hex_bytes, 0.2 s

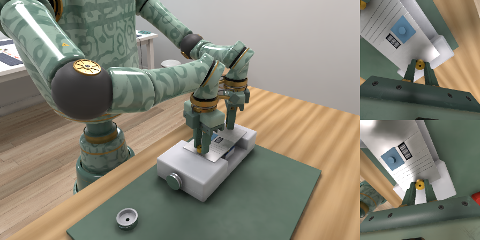R 60 410 555, 0 100 0, 57 0 -82, 22. L 160 411 679, 0 100 0, 4 0 100, 22. Base. Camera 513, 0 51 86, 100 0 0

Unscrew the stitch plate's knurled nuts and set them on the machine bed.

8008008008018017F0E5E800800800800800800E70800800800
